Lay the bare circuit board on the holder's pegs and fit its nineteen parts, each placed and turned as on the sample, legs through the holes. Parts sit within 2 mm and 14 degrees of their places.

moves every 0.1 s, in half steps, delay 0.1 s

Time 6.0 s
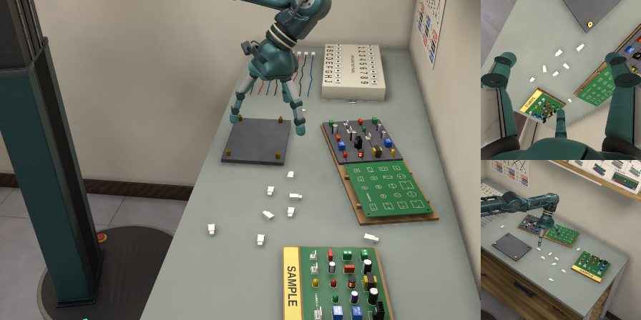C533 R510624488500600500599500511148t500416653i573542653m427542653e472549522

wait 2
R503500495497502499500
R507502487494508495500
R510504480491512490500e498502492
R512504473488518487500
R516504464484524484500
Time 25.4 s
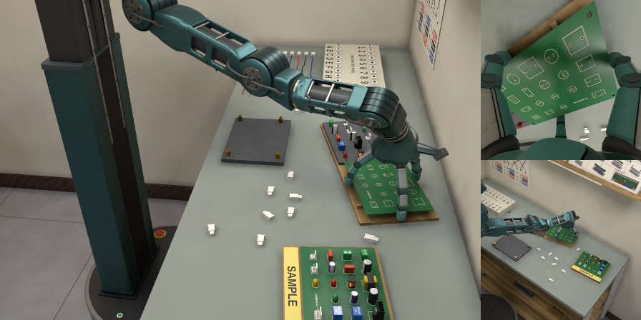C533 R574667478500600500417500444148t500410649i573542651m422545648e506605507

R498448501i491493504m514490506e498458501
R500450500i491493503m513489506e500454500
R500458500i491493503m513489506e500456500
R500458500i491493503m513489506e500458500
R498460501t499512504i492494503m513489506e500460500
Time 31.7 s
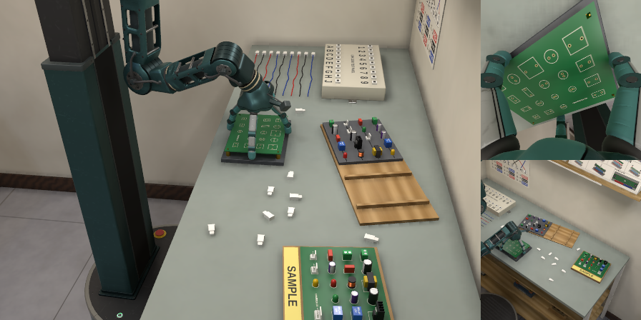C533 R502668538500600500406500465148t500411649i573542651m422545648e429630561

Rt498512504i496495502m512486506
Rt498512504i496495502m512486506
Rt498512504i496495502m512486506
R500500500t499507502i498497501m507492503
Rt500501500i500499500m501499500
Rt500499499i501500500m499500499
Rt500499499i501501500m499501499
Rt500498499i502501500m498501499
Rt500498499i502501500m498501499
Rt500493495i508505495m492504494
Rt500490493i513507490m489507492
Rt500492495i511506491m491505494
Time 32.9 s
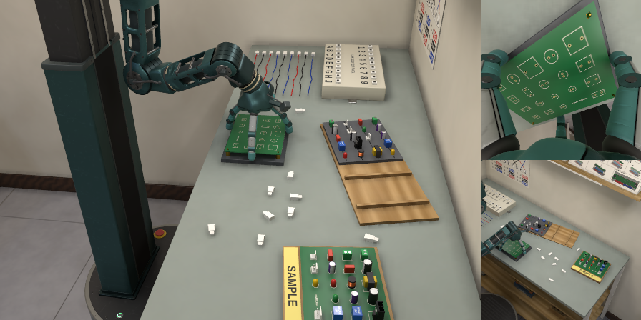C533 R502668538500600500406500465148t500406646i578545650m418548646e429630561

Rm497502497
Ri502501498m502499501
Rt500501500
R500498500t500501500
R500492500
R500482500
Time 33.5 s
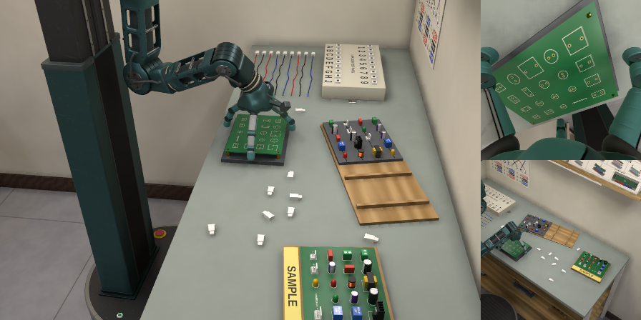C533 R502668538500600500406500465148t500399641i588551641m412551641e429630561

R500468500
R501452502t500504503i496498503m505497504
R506436501t500510507i491495507m510494508
R522430497500504500500t500511508i490494508m511494508
R551432493500508497500t500510507i490494508m511494508
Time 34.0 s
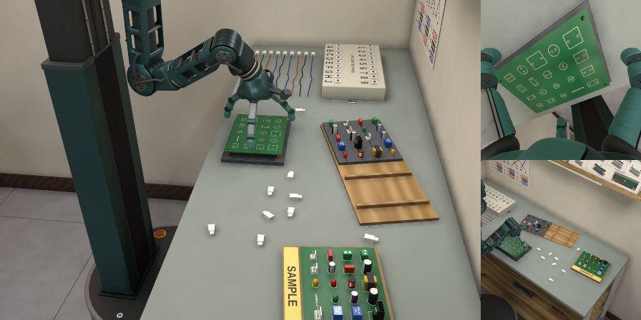C533 R502658539500600500406500465148t500402644i585549644m415549644e433631559

R578444489499512496500t500509505i491495506m510494505
R594460488498514494500t500508503i490494504m510494503
R601474488500514493500t500507502i489494502m510494502
R604486488499514491500t500506501i490494501m510494501
R604492488499514491500t500505500i490494500m509495500
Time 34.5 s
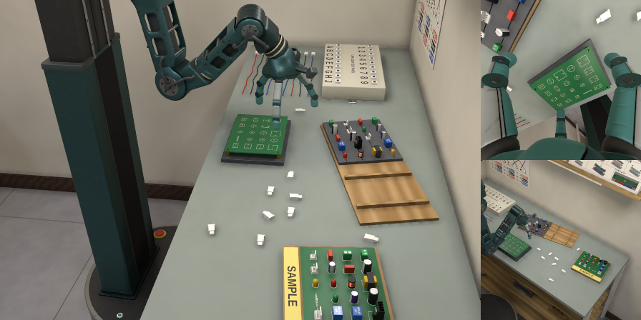C533 R521646536504600500403504475145t500417652i569540653m432539652e453630550

R604496488500514490500t500506500i496498500m504498500
R603500487500516490500t500509500i497498500m503498500
R603502487499516491500t500504501
R598502487499514491500t500502501i492495501m508495501
R590502489500512490500t500500499i498499500m501499500
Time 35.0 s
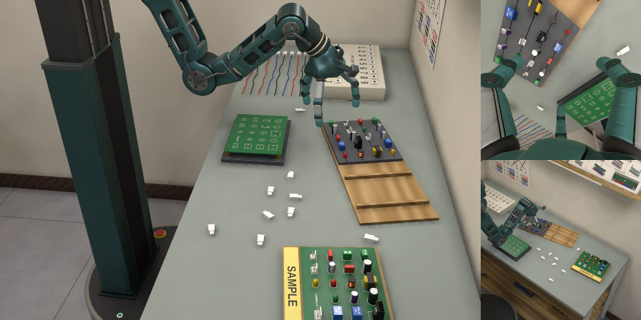C533 R548645533511599498401510488125t500428653i561535653m440535653e471625547

R576502491500510493500t500504499
R563500493500510493500t500502500i500500499m500500499
R549500493501508494500t500506501i492496500m508496500
R535500495499506496500t500502500i501501500m499501500
R525500497i503502500
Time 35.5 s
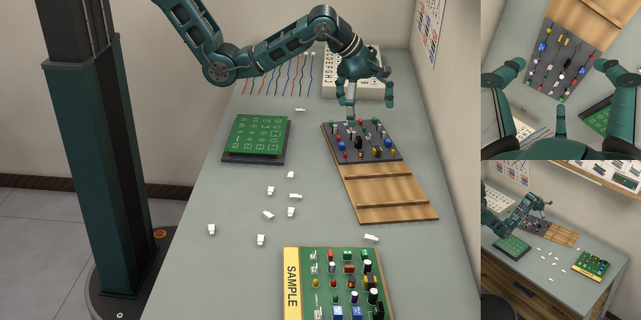C533 R567645531516599498401516497116t500431653i556532653m444532653e483619545

hold
hold
R499500498
hold
hold
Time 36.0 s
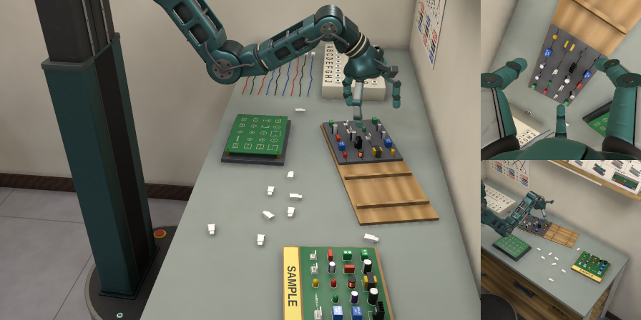C533 R571645530517599497401517498119t500432653i559534653m441534653e485617545

hold
B499500504
B497500518
R499500503 B493500536
B490500550
R499498506 B489500551
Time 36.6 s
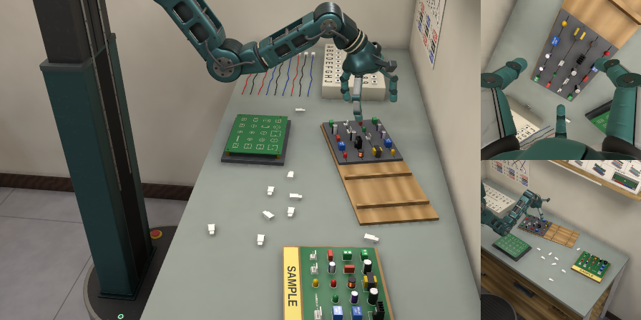C533 R571645541517599498402517491119t500432653i559534653m441534653e484617549

B492500542
B495500525
R502502495
hold
hold
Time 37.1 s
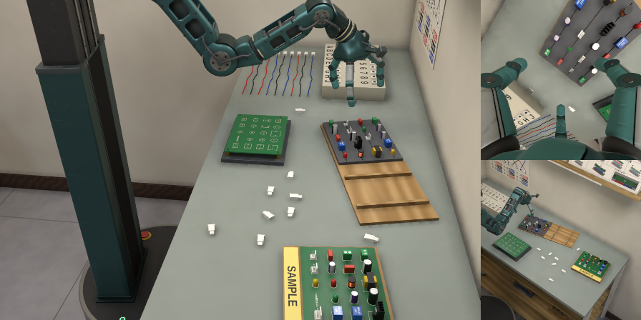C533 R568645557517598500403517481120t500432653i559534653m441534653e481617557

R500500500
hold
hold
hold
hold
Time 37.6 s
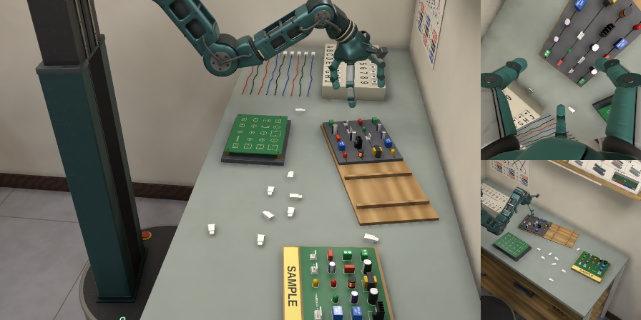C533 R569645557517599500403517481120t500432653i559534653m441534653e481617557

R508500479500496504500t500507500i496498500m504498500
R516498455499490512500t500512500i491495500m509495500
R523500432499486516500t500512500i490494500m509495500
R527506426499484518500i490494500m509495500
R523522432499486518500i490494500m510494500
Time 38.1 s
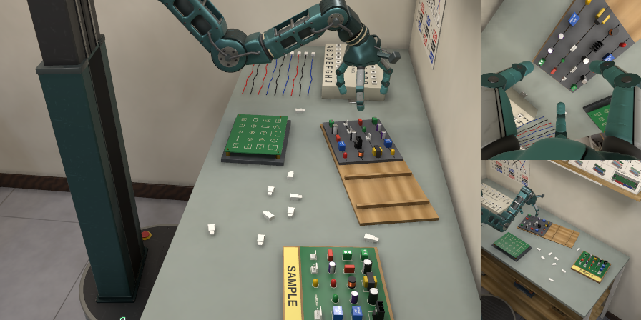C533 R572645547509600500404508474099t500444653i551529653m449529653e487613553

R518536448500488513500t500503500i490494500m510494500
R510546469t500505500i490494500m510494500
R504546485499496503500t500507500i490494500m510494500
R500538496t500510500i489494500m511494500
R501528497t500512500i489494500m511494500
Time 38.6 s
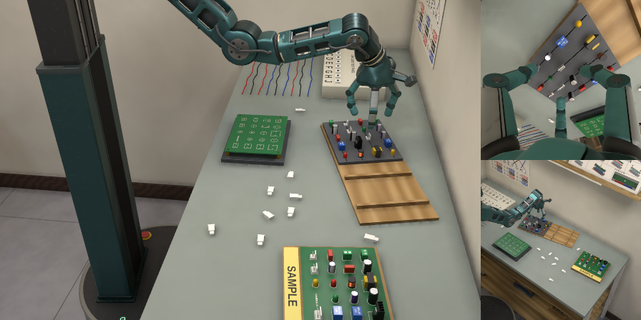C533 R575655538500600500406500467073t500451653i536521653m463521653e494606546

R500516500t500512500i489494500m511494500
Rt500512500i489494500m511493500
Rt500513500i489494500m511493500
Rt500513500i489493500m512493500
Rt500513500i495497500m506497500
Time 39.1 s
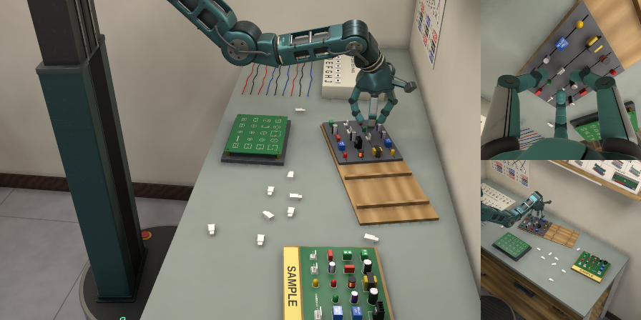C533 R575658537500600500406500467036t500470653i521512653m479512653e494606546

Rt500512499i495497499m506497499
Rt500504498i494496497m506496497
Rt500502500i497498500m502499500
Rt500501500i498499499m502499499
Rt500506498i495497497m506497497
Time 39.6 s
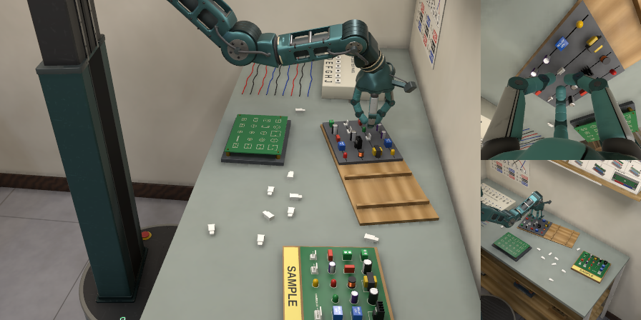C533 R575658537500600500406500467016t500481652i513507652m487507652e494606546

Rt500503500i501500500m499500500
Rt500502499i497498499m503498499
Rt500498502i503502502m496502502
Rt500501499i498499499m502499499
Rt500506497i493496496m507496496
Rt500500501i502501501m498501501
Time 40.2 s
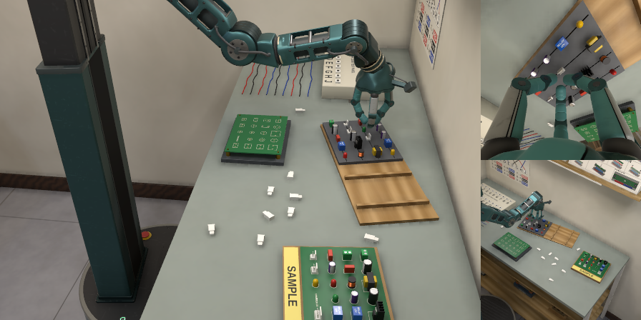C533 R575658538500600500406500467011t500485651i511506651m489506651e494606546

Rt500498502
R500502500
R499516498500504500500
R501532497500508500500
R499540498
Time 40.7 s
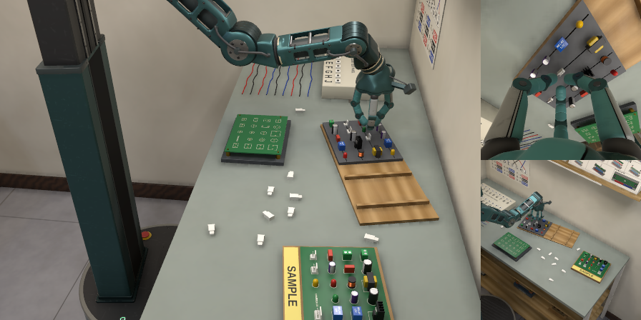C533 R575660537500600500405500469014t500484652i513507652m487508652e494606546

R500536500
R500528500
R500518500
hold
R500502500
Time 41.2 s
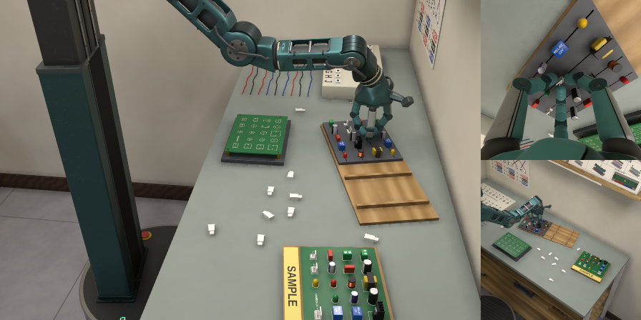C533 R575667537500600500405500470015t500484652i513508652m487508652e494606546

hold
Rt500505500i496498500m504498500
hold
Rt500505500m504498500
Rt500503500i496498500m504497500
Rt500502499i498499499m503498499
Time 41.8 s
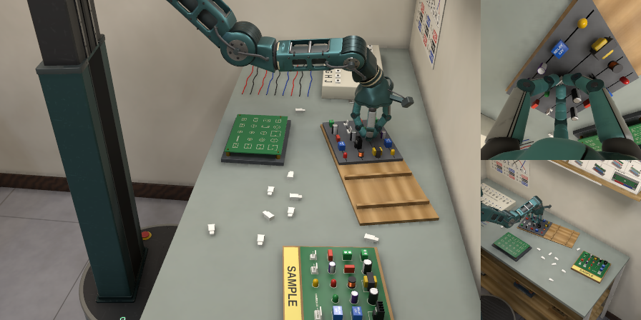C533 R575667537500600500405500470008t500488653i511506653m489506653e494606546

Rt500506497i494496496m507496496
Rt500509495i490494493m510494493
hold
Ri492495495
hold
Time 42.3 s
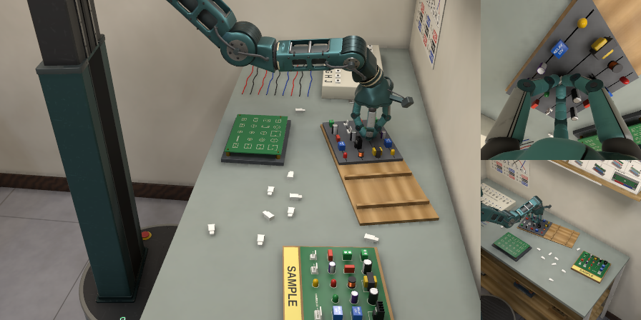C533 R575667537500600500405500470005t500489652i509505651m490506652e494606546

hold
R500482500t500512494i488493493m514492491
R498460501t500513493i487492492m515491490
R492440502m515491490
R478436504501502502500m515491490
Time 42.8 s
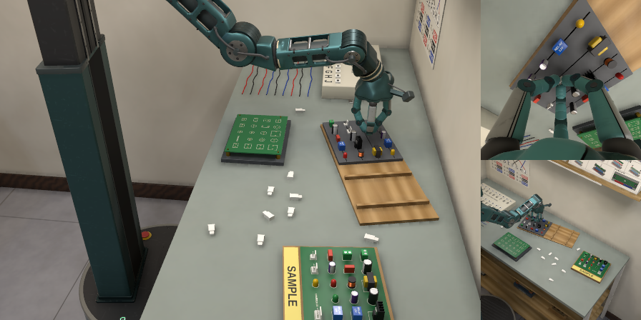C533 R575662537500600500405500470005t500489652i509505651m490506652e493607546

R443452511501504502500m515491490
R411474517502506504500m515490490
R393488521502508504500
R391492522502508504500
R389498523503508505500
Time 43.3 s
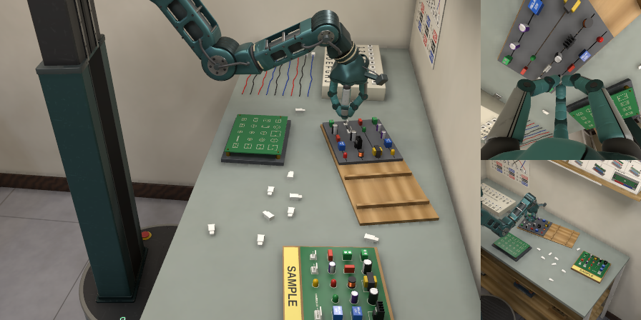C533 R553652541499600501403500476005t500490652i509505651m490506652e477619550

R391500522503508505500
R391502522503508505500
R391504522503508505500
R391506522503508505500
R391508522503508505500
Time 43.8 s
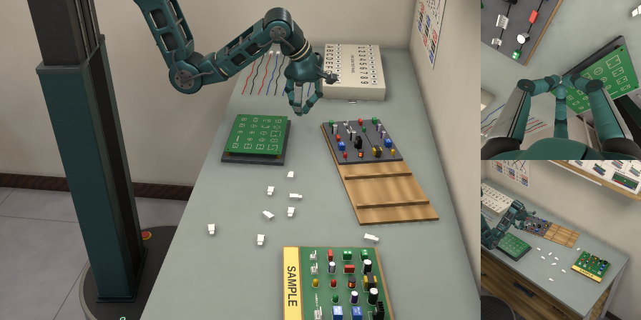C533 R528652547497600503402497482005t500490652i509505651m490506652e460627554

R392510524503508505500
R396512522503506505500
R405514520503506505500
R417516516502506504500
R432520514502506504500
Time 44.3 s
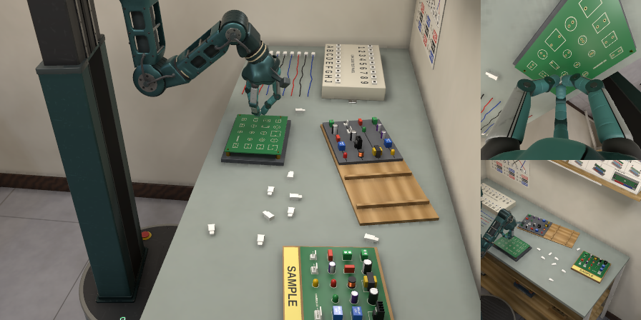C533 R502655552494600505401495488005t500490652i509505651m490506652e435631560

R448524511
R469526505501502502500m515490489
R486526502m515490489
R496518502m515490489
Rm515490490
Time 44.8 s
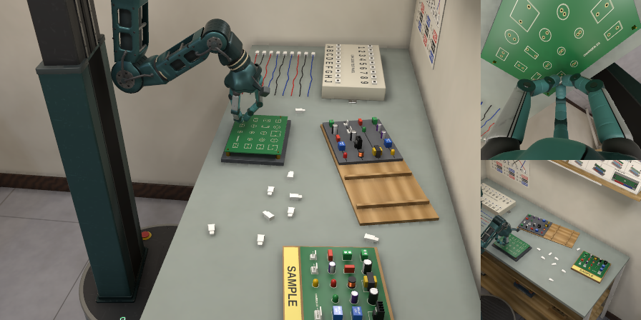C533 R492661554493600506401493491005t500490652i509505651m490506652e421630563

Rm515490490
Rm515490490
Rm515490490
Rm515490490
Rm515490490
R502500499500506500500m515490490
R501500497500510500500m515489490
Rm515489490
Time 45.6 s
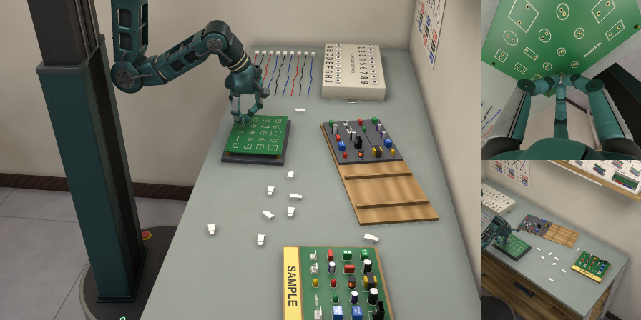C533 R492661554493600507400493493005t500490652i509505651m490506652e420630563

R499502498m515489490
R500506500m515489490
R500508500m515489490
R500506500m515489490
R500504500m515489490
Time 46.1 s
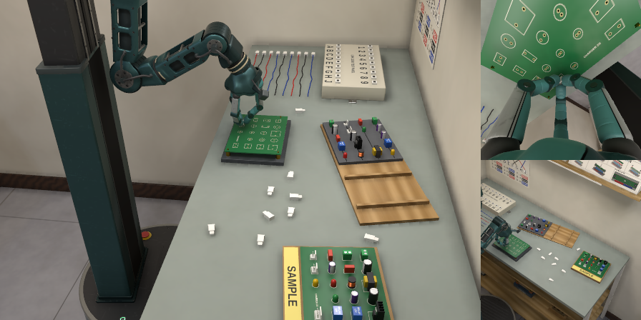C533 R492663554493600507400493495005t500490652i509505651m491505652e419630563

R500504500i488493493m515489489
R500506500m515489489
Rm515489489
Rm515489490
Rm515489490
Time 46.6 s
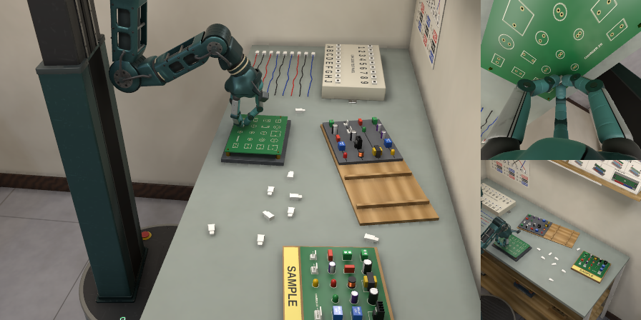C533 R492664554493600507400493495005t500490652i509505651m491505652e419629564

Rm515489489
Rt500510495i491494495m512492492
Rt500503498i497498498m504497497
Rt500499500i501500500m499500500
Rt500499500i501501500m499501500
Rt500499500i502501500m498501500
Rt500498500i502501500m498501500
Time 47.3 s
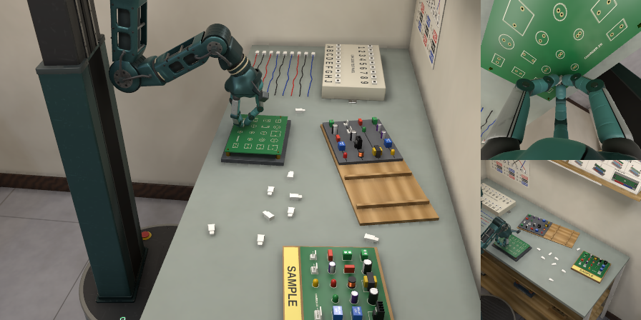C533 R492664554493600507400493495008t500488653i510506652m489506652e419629564

Ri502501500
hold
Ri500500499
Ri499500500
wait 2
Rt500498500i501501500m498501500
R500496500
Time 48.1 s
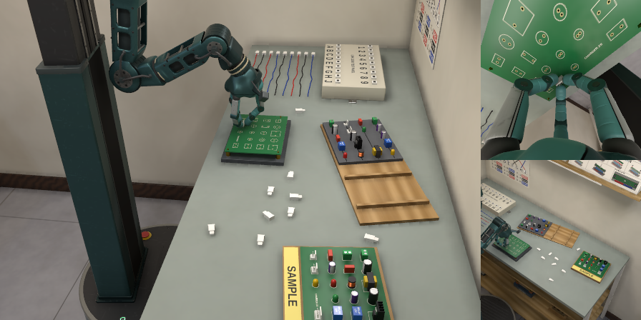C533 R492664554493600507400493495011t500486652i511506652m488507652e419629564

R500490500
R500484500t500497500i503502501m498501500
R502478499i503502501
R508472498500498500500
R516470497500492500500
